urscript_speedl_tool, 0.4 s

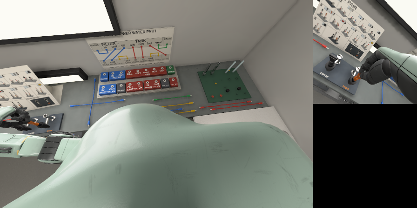R -735 567 148, 1 100 0, -14 0 99, 0, tips 20 51 147, 31 63 150, 8 60 148, -13 49 73. Base. Camera 1642, 0 91 41, 100 0 0

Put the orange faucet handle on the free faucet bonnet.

speedl(in_tool([0.000, 0.000, -0.230, 0.02, 0.01, 0.00]), a=5)
rq_move(255)
set_thumb([0.001, 0.017, -0.005])
set_index([-0.002, -0.008, -0.003])
set_middle([0.000, -0.010, -0.004])
set_ring([0.000, 0.000, 0.000])
set_base([0.000, 0.000, 0.000])
